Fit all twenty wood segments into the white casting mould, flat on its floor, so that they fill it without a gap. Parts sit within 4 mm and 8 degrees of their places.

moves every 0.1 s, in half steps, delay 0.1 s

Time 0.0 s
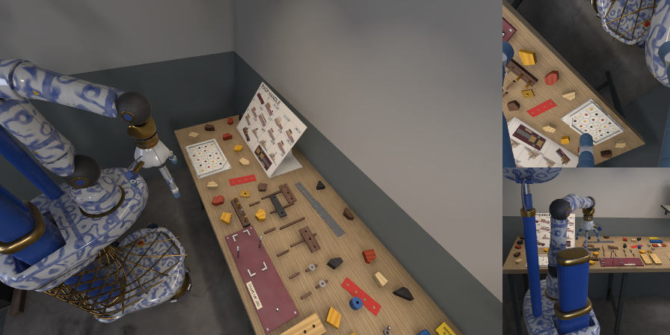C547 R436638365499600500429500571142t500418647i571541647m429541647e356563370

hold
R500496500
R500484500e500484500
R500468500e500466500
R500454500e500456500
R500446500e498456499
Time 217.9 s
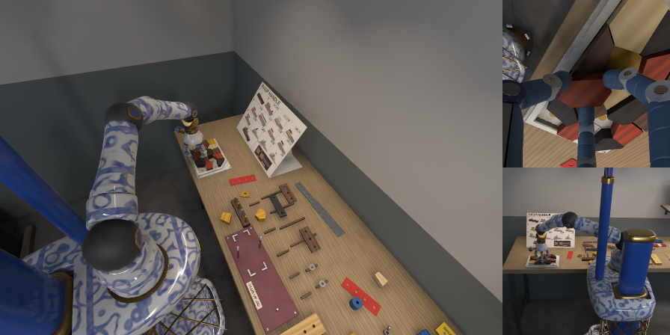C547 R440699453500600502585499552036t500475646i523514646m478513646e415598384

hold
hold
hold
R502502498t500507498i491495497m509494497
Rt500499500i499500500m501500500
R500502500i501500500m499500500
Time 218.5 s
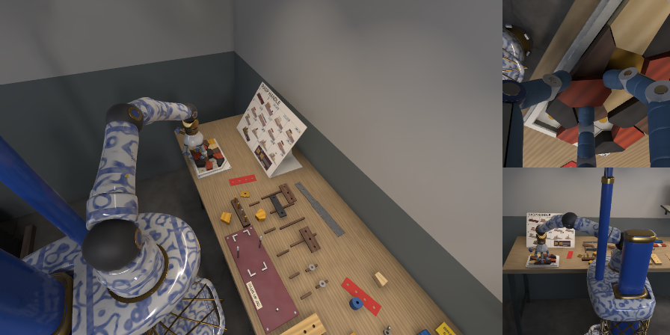C547 R440700453500600502585499552036t500474646i523514646m478513647e415599385

R500500500t500499500i501501500m499501500
R500498500t500499500i502501500m498501500
R500496500t500498500i502501500m498502500
R500488500t500491500i507504500m491505500
R504482498i506503500m492504500
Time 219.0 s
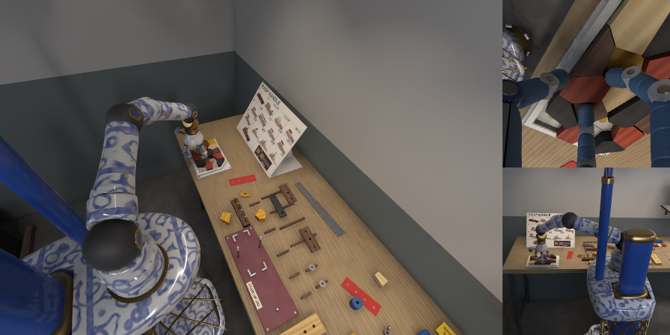C547 R440699453500600502585499552043t500471647i527515647m475515647e415599385

R514482492500496500500m494503500
R530488484498492500500e508488498
R556494470498484500500e522482498
R582496454498478500500e538472496
R598496440498472500500e548466492
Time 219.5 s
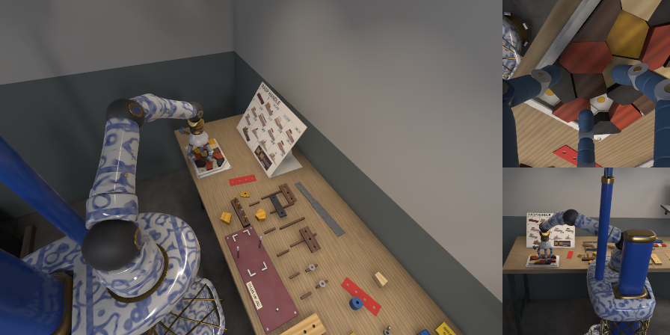C547 R449696448500600501580500559058t500464647i532518647m468518647e417595384

R602498432498470500500e554466490
R602500426498470500500e558468488
R600500424498470498500
R596498420498470498500
R592498414498470500500
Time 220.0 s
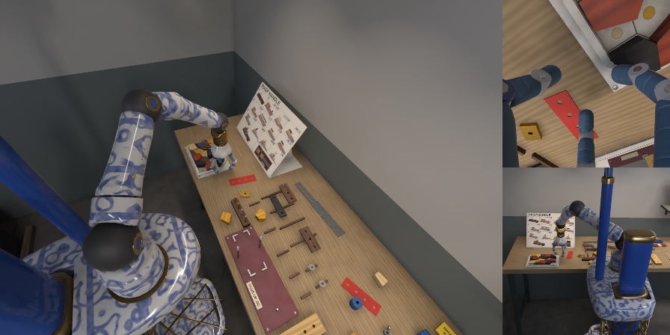C547 R476696429499600500561500579058t500464647i532518647m468518647e432585380

R588500410498468500500
R584500406498468500500e560472472
R580498402500470498500e558474470
R576498400500470498500
R572500396498468500500
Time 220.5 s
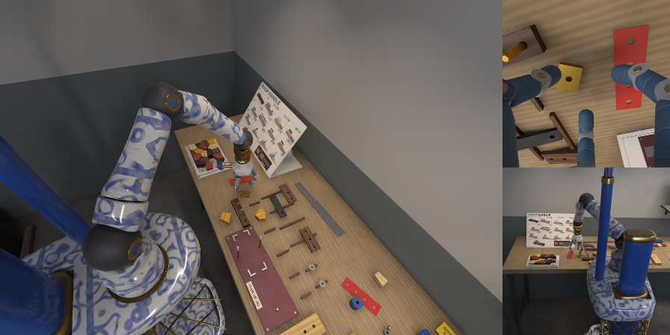C547 R501696401499600500533500594058t500464647i532518647m468518647e453575371

R568500394498470500500
R562498396500470500500
R554500400500472500500
R540504418498478500500e538492468
R526508442498484498500
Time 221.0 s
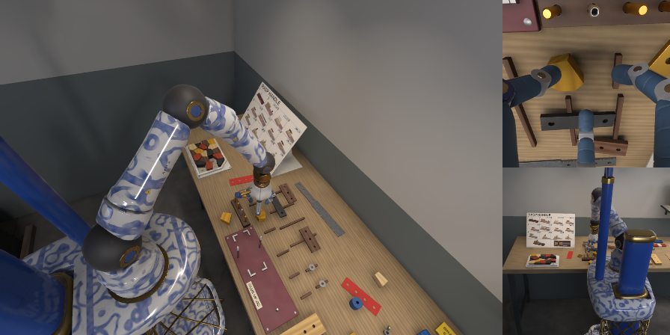C547 R516696377499600500509500600058t500464647i532518647m468518647e467570360

R512510470
R506508490500498500500
R502506498
hold
hold
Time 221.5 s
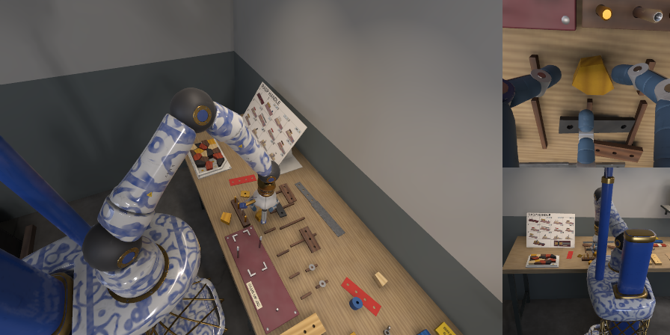C547 R518698371499600500504500600058t500464647i532518647m468518647e471570357

hold
R496504506t500505500i495498500m505497500
R494510508498498500500
R494514506t500505500i496498500m505497500
R496516504t500505500i496497500m505497500
R498514502t500505500i496497500m505497500
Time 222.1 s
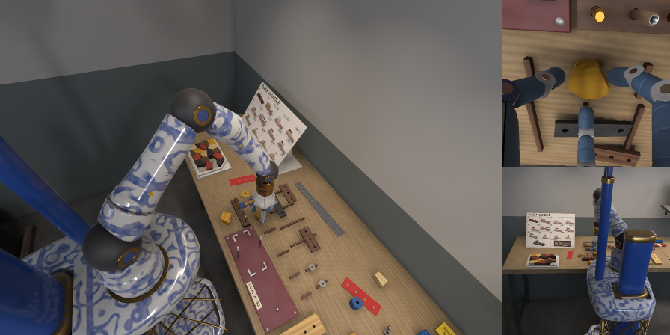C547 R517700372499600499503501600048t500468647i528516647m472516647e471572358

R500508500t500505500i496497500m505497500
Rt500505500i496497500m505497500
Rt500505500i495498500m505497500
R500500500t500501500i499500500m502499500
Rt500504498i495497498m506497497
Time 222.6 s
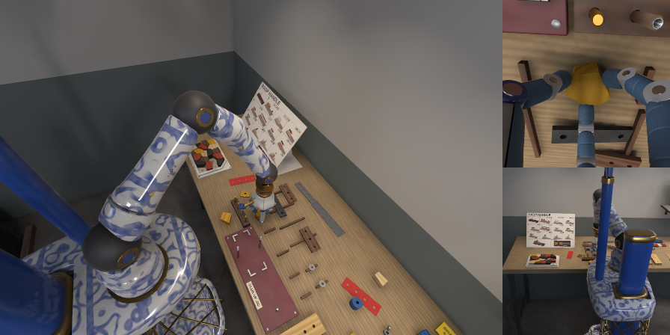C547 R517702373499600499503501600036t500475647i523513647m478513648e472573359

R498498502500502500500t500506497i492495496m509495495
R490486512500508500500t500511496i487492494m514492493
R480468526500516500500t500514494i482490491m518489491
R464450548500528500500
R446440570500542500500t500514494
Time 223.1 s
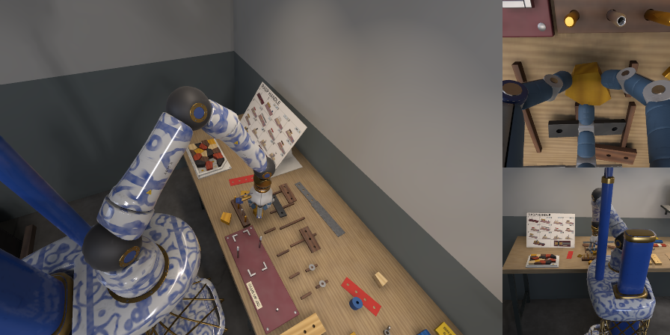C547 R513696378499600499515501599033t500476646i522512646m480512646e465570361

R434450588500552500500
R428470594500558500500e418504540
R428488596500558500500e422520544
R428496596502558500500e428528542
R428500596502560500500
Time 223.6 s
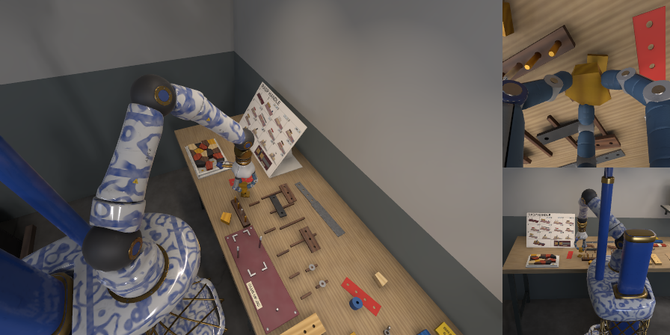C547 R496688400499600499558501582033t500476646i522512646m480512646e447570368

R428500596500560500500
R428500596500558500500
R428502596502558500500
R430502594502560500500
R430500594502560502500e454554528
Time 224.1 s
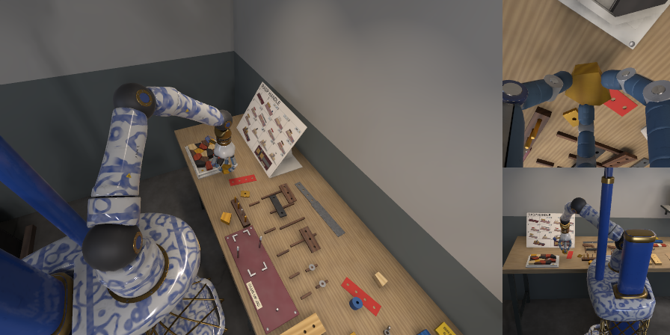C547 R475689429500600499594501533033t500476646i522512646m480512646e428583379

R430500592502556502500
R434502588502552500500
R450508568502542500500
R466514546502530500500
R484514524502518502500
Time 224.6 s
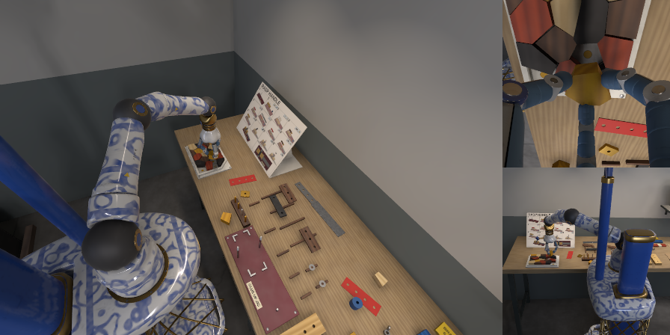C547 R460690448499600499600501494033t500476646i522512646m480512646e421595384

R496514510
hold
hold
hold
hold
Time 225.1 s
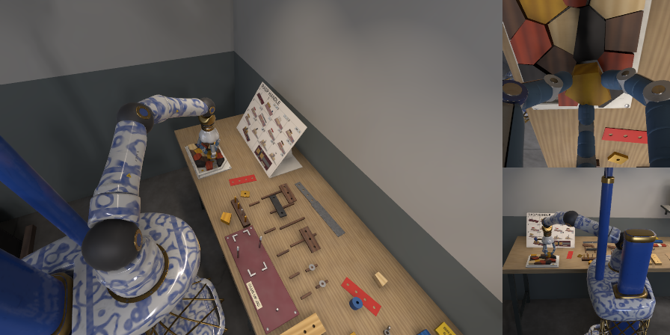C547 R459692450499600499599501488033t500476646i522512646m480512646e422598385

hold
R502502498502502500500
R502506498
R502512500
R500516500
R500518500
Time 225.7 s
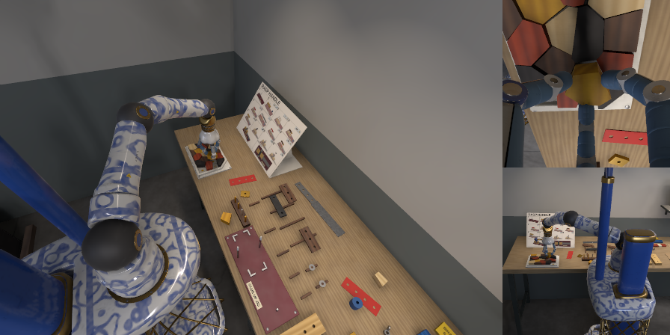C547 R459694450499600500599501487033t500476646i522512646m480512646e422599386

R500516500
R500516500
R500516498
R500510498
hold
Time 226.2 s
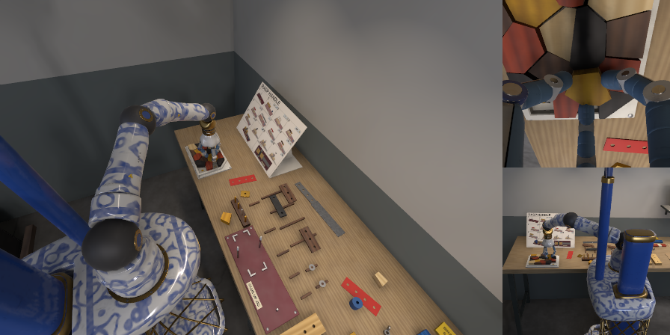C547 R459699450499600500599501487033t500476646i522512646m480512646e423601386

R500500500
hold
Rt500510496i487492494m513492494
R500500500500500502500t500504499i495497499m504497499
R500502500t500499500i501500500m499500500
Rt500499500i501501500m499501500
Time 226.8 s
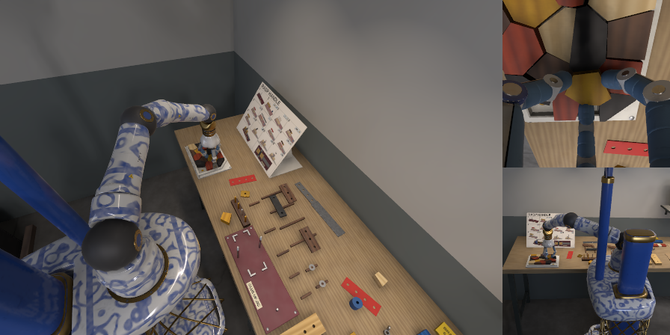C547 R459699450498600500599502487034t500475647i523513647m479512647e423602386

R500500500t500498500i502501500m499501500
R500498500t500498500i502501500m499501500
R500494500t500495500i505503500m495503500
R500488500
R502482498i502502500
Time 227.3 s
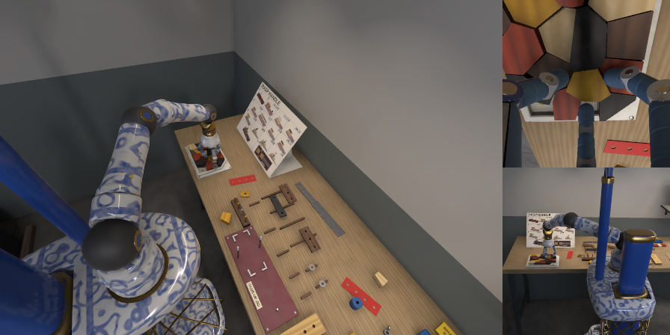C547 R459698450498600500599502487045t500470647i527515646m474515647e423601386

R514482492
R528486484500502498500t500499500e502488496
R552490470e512486496
R566494460498500498500e526486498
R560496464e524490498
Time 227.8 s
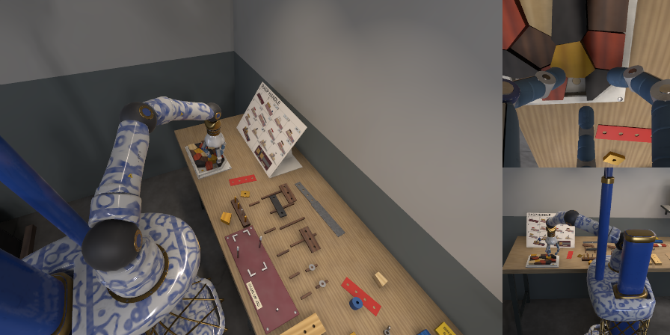C547 R467695445499600500599501487048t500468647i528516646m473516647e424598385

R538498476
R518500488
R506500496
hold
hold
hold
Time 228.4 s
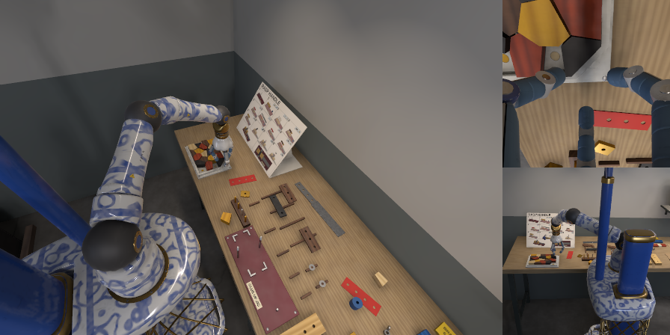C547 R475695441499600500599501487048t500468647i528516646m473516647e428596385

B501493500
B503482500
B506469500
B508458500
B509449500
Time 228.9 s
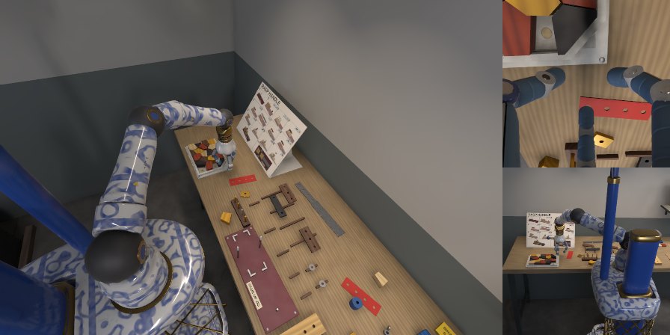C547 R480695433499600499599501487048t500468647i528516646m473516647e432596379

B510442500
B511438500
B511437500
B511440500
B510445500
